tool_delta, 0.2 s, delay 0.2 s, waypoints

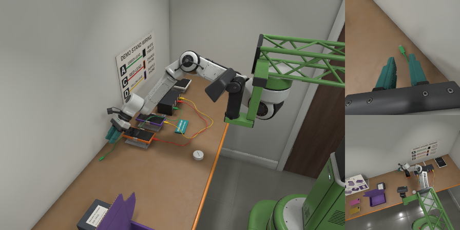R -319 823 880, -55 71 -45, -63 0 78, 28. Base. Camera 1740, 0 61 79, 100 1 0

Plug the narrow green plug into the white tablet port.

R491499547508500492500 B500500500
